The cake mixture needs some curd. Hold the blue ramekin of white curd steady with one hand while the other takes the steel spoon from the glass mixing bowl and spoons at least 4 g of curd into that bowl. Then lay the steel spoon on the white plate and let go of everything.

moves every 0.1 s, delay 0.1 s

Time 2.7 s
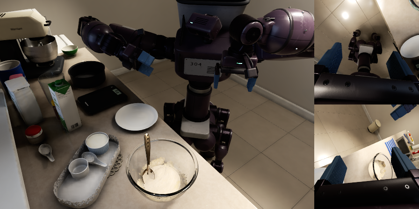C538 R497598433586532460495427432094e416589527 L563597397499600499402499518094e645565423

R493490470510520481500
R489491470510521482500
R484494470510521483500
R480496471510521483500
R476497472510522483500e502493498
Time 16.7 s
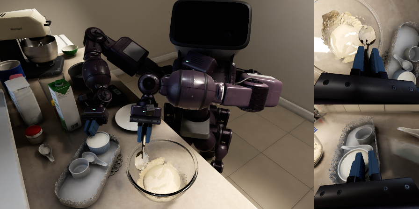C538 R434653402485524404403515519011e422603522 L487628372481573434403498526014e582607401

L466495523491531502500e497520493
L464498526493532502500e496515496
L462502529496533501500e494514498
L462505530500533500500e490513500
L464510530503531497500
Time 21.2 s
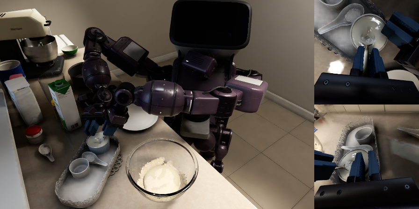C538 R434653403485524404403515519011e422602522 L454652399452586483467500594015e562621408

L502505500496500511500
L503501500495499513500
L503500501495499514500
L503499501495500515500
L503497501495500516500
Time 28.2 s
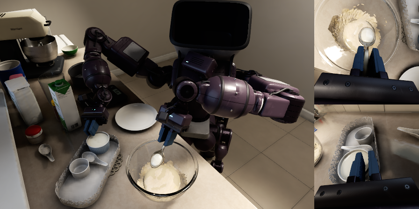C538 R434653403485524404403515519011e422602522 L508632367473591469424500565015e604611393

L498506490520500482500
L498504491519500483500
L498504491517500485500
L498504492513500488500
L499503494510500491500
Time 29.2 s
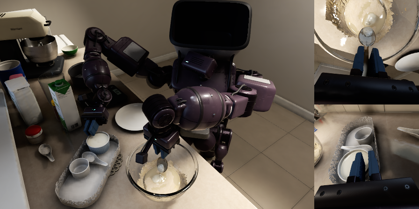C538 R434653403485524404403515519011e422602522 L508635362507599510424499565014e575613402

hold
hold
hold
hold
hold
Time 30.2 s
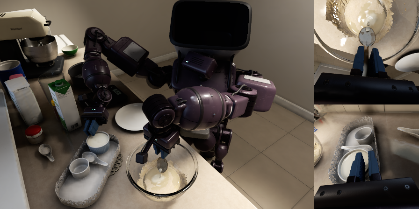C538 R434653403485524404403515519011e422602522 L508635362507599509424499565014e575613402

hold
hold
hold
hold
hold
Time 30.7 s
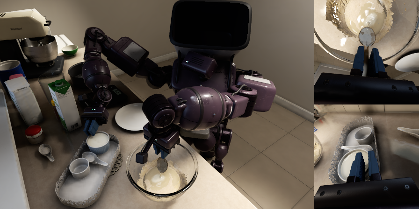C538 R434653403485524404403515519011e422602522 L508635362507599509424499565014e575613402

hold
hold
hold
hold
hold
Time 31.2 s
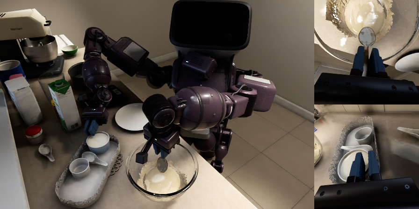C538 R434653403485524404403515519011e422602522 L508635362507599509424499565014e575613402

hold
hold
hold
hold
L500499501497500502500
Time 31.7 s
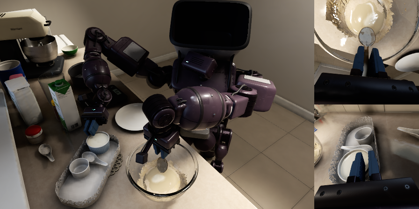C538 R434653403485524404403515519011e422602522 L508635362507599509424499565014e575613402

L501498503493500505500
L503495504489500509500
L503494507486500513500
L503492509482500516500
L504490510479500518500
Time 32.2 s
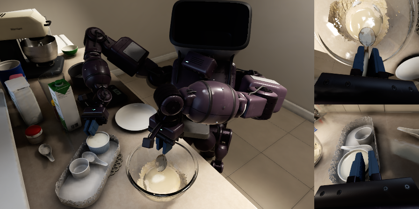C538 R434653403485524404403515519011e422602522 L509632365488598486424500565014e594611395

L503489513479500519500
L502489518479501520500
L497491524480503518500
L493493532484504515500e517502498
L487495540487504512500e503505498
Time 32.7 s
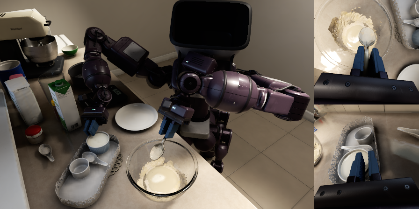C538 R434653403485524404403515519011e422602522 L508626376457577453427500568014e613610392

L483497546490505510500e492504499
L479500550492506508500
L478503550494505506500
L478508550496505504500e470509501
L479513548498505502500e466514501
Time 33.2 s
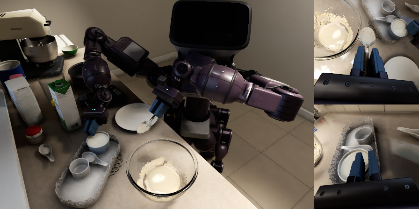C538 R434653403485524404403515519011e422602522 L496627406441562449434500575014e603611393

L478518547499505501500
L478519547499504501500
L478520547500504500500
L478521544501504499500
L480523540502504498500
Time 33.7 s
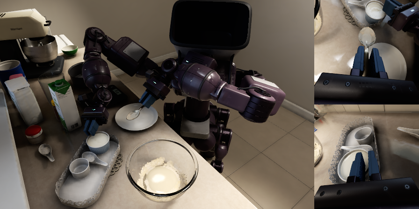C538 R434653403485524404403515519011e422602522 L486637429438562453439500580014e583614397

L482526534503504496500
L486528526504503495500
L489529518505502493500
L492527512505501493500
L495524507504500495500
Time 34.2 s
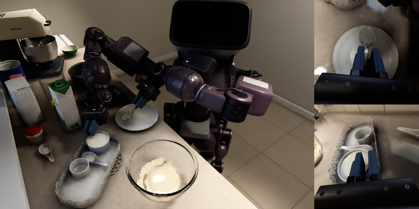C538 R434653403485524404403515519011e422602522 L478653442443572461443500582014e570620402

L498518504502500497500
L500514503
L501511502
L501510501499500501500
L501510500
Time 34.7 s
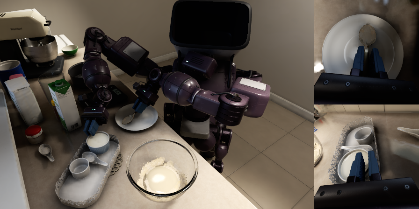C538 R434653403485524404403515519011e422602522 L479659444444573461443500582014e568624403

L501510500500500501500
L501510500500500501500
L501509500
L501507500499500500500
L500505500
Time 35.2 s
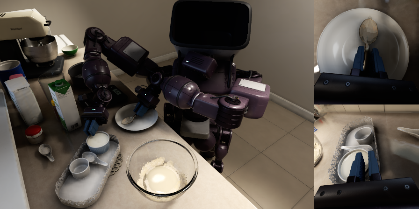C538 R434653403485524404403515519011e422602522 L479664444442571460443500582014e568626402

L500503500500500500500
hold
hold
hold
R500501500500500500500
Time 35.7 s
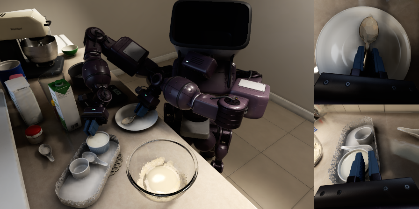C538 R434653403485524404403515519011e422602522 L479664444442571460443500582014e568627402

hold
hold
hold
R500500500
hold
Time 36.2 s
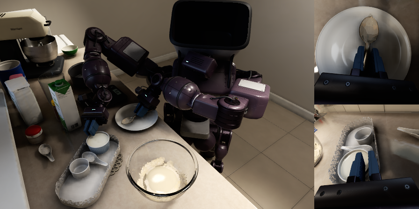C538 R434653403485524404403515519010e422602522 L479664444442571460443500582014e568627402

hold
hold
R500500500500500500516 L500500500500500500522
hold
hold
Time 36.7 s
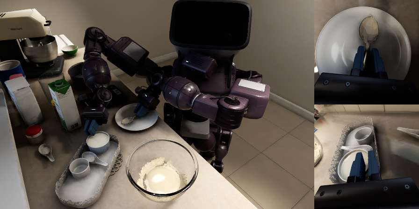C538 R434652403485524404403515519014e422602522 L479664444442571460443500582014e568627402

hold
L500501500
hold
hold
hold
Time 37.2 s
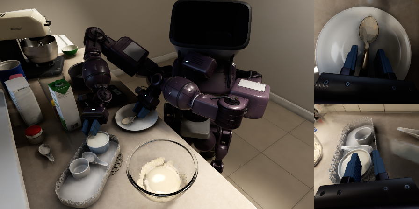C538 R434653403485524404403515519026e422602522 L479664444442571460443500582036e568627402

L500500500
R500501500 L501497500
R500499500501500500500 L502493501
R501493501 L504488503
R501485501 L506482504
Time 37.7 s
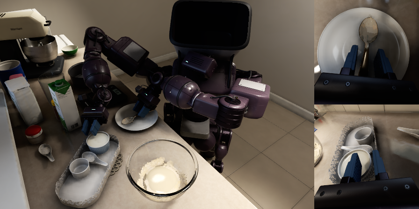C538 R434651403485524404403515519026e423601522 L480661445442571460443500582036e568625402

R502476502 L508474505
R502468502 L510468507
R503463502 L512462509
R503462502 L513459509
R503464501e518484511 L513461508e505484503
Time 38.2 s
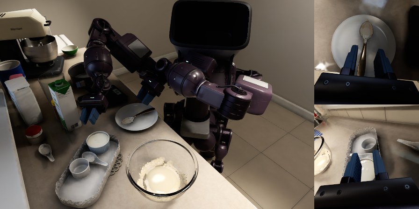C538 R435634404485524404403515519026e433590528 L486643449442571460443500582036e571614403

R503469501e510493511 L511467508e500497501
R502479501e504500509 L507478505e498501501
R501487500e501502506 L504486503
R501494500e499502503 L502493501
R500498500e499501501
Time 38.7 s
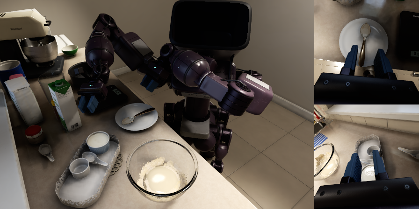C538 R436624404485525404403515519026e436589531 L490632451442572460443500582036e571612404

Re499501500
hold
hold
hold
hold
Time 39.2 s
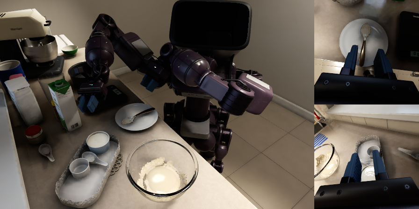C538 R436624404485524404403515519026e435589532 L490632451442571460443500582036e571612404

R500500500500499500500
hold
R500500500
hold
hold
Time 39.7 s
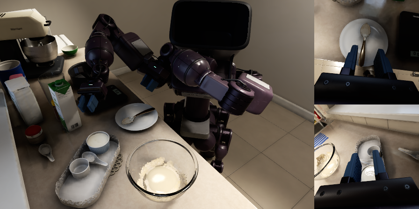C538 R436624404486524404403515518026e435589532 L490632451442571460443500582036e571612404

hold
hold
hold
hold
hold
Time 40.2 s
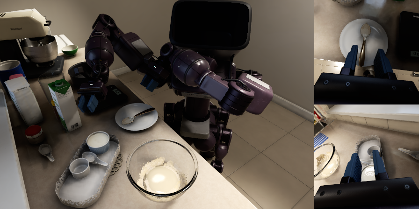C538 R436624404486524404403515518026e435589532 L490632451442571460443500582036e571612404

done
